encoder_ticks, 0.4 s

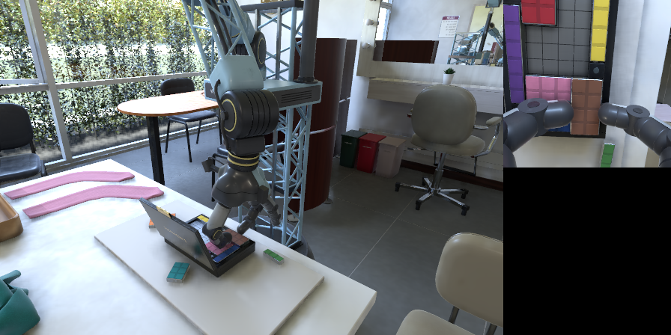R joints -28 56 30 95 -43 48 -106, 530 495 45, 1 -14 -99, -99 -11 0, 23, tips 0 -25 158, 30 111 168, 0 21 160, -30 110 168. Torso joints 563. Base. Camera 887 933 438, -63 -68 -38, -74 68 1
1730,2687,2390,3126,1555,2597,846,23,0,-25,158,30,111,168,0,21,160,-30,110,168,563,0,0,2048

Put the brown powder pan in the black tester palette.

1729,2687,2390,3126,1555,2598,847,25,0,-26,158,30,111,167,0,22,160,-30,110,167,563,0,0,2048
